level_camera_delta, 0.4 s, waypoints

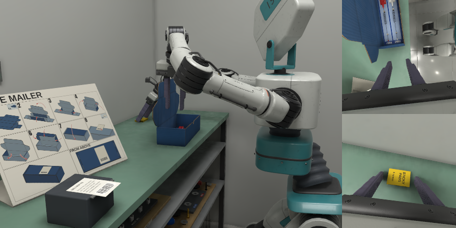R -159 369 1699, -53 83 18, 32 0 95, 96. L 12 211 1171, -2 98 19, 96 7 -29, 44. Base. Camera 1249, 0 20 98, 100 1 0

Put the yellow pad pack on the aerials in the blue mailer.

R500500500500501500460 L500500500500500500500 B500500500
